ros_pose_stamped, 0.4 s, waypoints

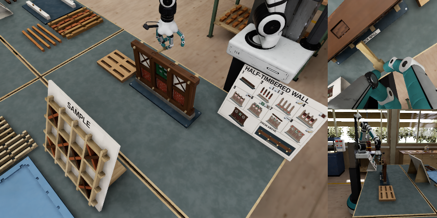R 339 -351 297, 1 -3 -100, -100 3 -1, 114, tips 0 28 100, 14 -2 145, 49 68 145, -49 67 145, -11 -2 144. Base. Camera 1013 269 1007, -43 -41 -81, -68 73 -1
pose: {position: {x: 0.3389, y: -0.3514, z: 0.2971}, orientation: {x: 0.697, y: -0.717, z: 0.016, w: 0.006}}
gripper: {position: 0.1136}
thumb: {thumb_x: 0.0000, thumb_y: 0.0277, thumb_z: 0.0998}
index: {index_x: 0.0136, index_y: -0.0022, index_z: 0.1445}
middle: {middle_x: 0.0491, middle_y: 0.0676, middle_z: 0.1446}
ring: {ring_x: -0.0488, ring_y: 0.0672, ring_z: 0.1448}
little: {little_x: -0.0114, little_y: -0.0021, little_z: 0.1437}
base: {forward: 0.0000, left: 0.0000, turn_left: 0.000}

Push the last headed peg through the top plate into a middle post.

pose: {position: {x: 0.3488, y: -0.3503, z: 0.2991}, orientation: {x: 0.702, y: -0.712, z: -0.004, w: 0.022}}
gripper: {position: 0.1138}
thumb: {thumb_x: 0.0000, thumb_y: 0.0276, thumb_z: 0.0999}
index: {index_x: 0.0022, index_y: -0.0012, index_z: 0.1383}
middle: {middle_x: 0.0493, middle_y: 0.0678, middle_z: 0.1445}
ring: {ring_x: -0.0490, ring_y: 0.0675, ring_z: 0.1447}
little: {little_x: 0.0001, little_y: -0.0012, little_z: 0.1369}
base: {forward: -0.0004, left: -0.0006, turn_left: 0.000}
